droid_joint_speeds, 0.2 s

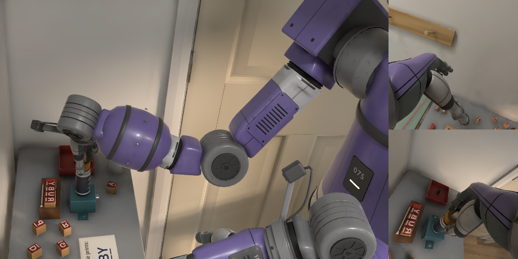R joints 40 -1 27 79 -55 -107 82, 408 -420 134, 0 0 -100, -52 -85 0, 34, tips 15 22 125, 24 71 126, 7 71 125, -10 41 62. L joints 27 14 -12 134 25 -87 65, 442 58 355, 26 -71 -65, -95 -31 -5, 96, tips 15 12 123, 21 -106 124, 4 -106 125, -13 -107 122. Torso joints 541. Base. Camera 696 442 884, -45 -69 -57, -88 46 14

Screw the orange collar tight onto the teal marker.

[-0.77, 0.09, -0.30, 1.07, 0.83, 0.67, -1.70, 0.66, -0.001, -0.002, -0.005, 0.000, 0.000, 0.000, 0.000, 0.000, 0.000, 0.000, -0.001, 0.006, 0.00, 0.00, 0.00, 0.00, 0.00, 0.00, 0.00, 0.00, 0.000, 0.000, 0.000, 0.000, 0.000, 0.000, 0.000, 0.000, 0.000, 0.000, 0.000, 0.000, 0.000, 0.000, 0.000, 0.00]
